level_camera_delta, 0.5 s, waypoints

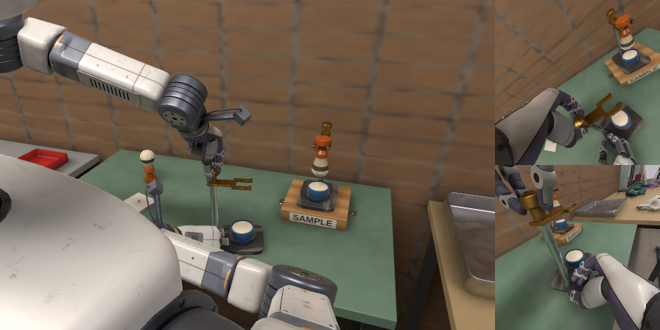R -95 553 674, 3 69 72, 100 -1 -4, 14, tips 15 32 125, 24 61 125, 6 61 125, -10 40 66, -21 39 59. L -82 389 703, -1 100 0, -17 0 -99, 19, tips 16 -28 124, 24 -63 125, 6 -62 125, -10 -40 59, -21 -40 54. Base. Camera 584, 0 47 88, 100 1 0

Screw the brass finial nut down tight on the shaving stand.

R501517501498500502505t500500499i500500500m498510505r500500500l500500501 L500502502499601499485t499485496i498510497m500507497r499498497l500499498 B500500500
